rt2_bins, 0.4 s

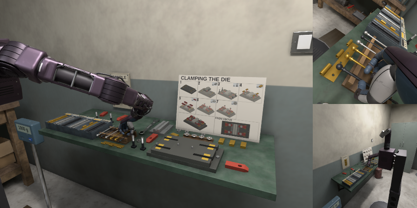R 411 -313 34, -19 1 -98, 8 100 0, 7, tips 15 25 91, 15 54 92, 5 36 62, -8 34 56, -18 33 50. Base. Camera -344 -832 469, 87 40 -29, 40 -92 -5

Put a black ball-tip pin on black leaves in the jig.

0 128 128 122 128 128 128 231 128 128 128 128 128 128 128 128 128 128 128 128 128 128 128 128 128 128
